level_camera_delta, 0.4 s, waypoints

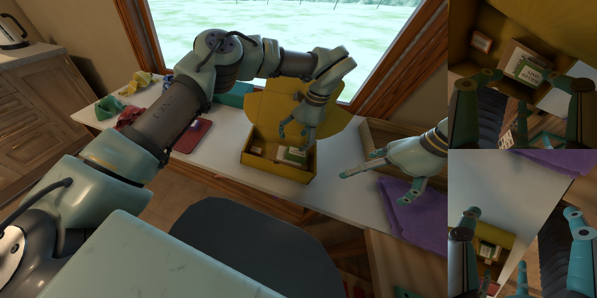R 425 373 223, -2 99 14, -52 11 -85, 142, tips 0 -82 147, 71 41 147, -70 41 147. L 259 381 383, 0 100 0, 79 0 61, 74, tips 0 46 146, 39 -22 146, -39 -23 146. Base. Head 23 49. Camera 521, 0 75 66, 100 0 0

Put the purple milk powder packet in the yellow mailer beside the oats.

R501500500t500500500i500500500m500500500 L491499505500501500501t500501500i502499501m498499501 B500500500 E500500
